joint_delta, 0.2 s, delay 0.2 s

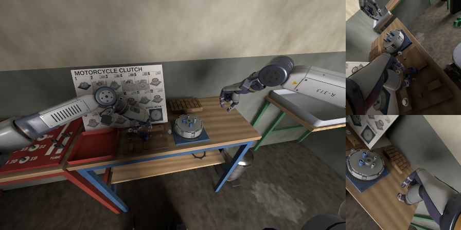R joints 129 74 -121 112 -89 58 -162, 525 -331 978, 0 0 -100, 94 34 0, 10, tips 15 29 124, 15 64 125, 6 44 74, -10 40 66, -21 39 60. L joints 84 38 -83 95 107 -62 -38, 529 56 885, 1 -1 -100, 0 100 -1, 15, tips 15 -26 124, 15 -68 125, 6 -43 74, -10 -40 66, -21 -39 59. Torso joints 590. Base. Camera 133 -15 1310, 75 -13 -65, -18 -98 0

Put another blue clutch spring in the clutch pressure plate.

R500500500500500500500499t500500500i500500500m500500500r500500500l500500500 L487500497499492509495499t500499500i500500500m500500500l500500500
